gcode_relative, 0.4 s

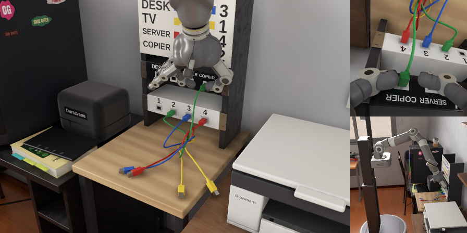R 659 -341 188, 42 13 -90, -25 97 3, 25, tips 0 -25 158, 30 124 158, 0 23 160, -30 121 160. Camera -58 -725 495, 76 49 -44, 54 -84 0

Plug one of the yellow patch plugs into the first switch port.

G91 G1 X-74.3 Y9.0 Z6.5 A0.2 B3.2 C5.2 S25.0
M100 (ring) 0.0 -0.1 0.2
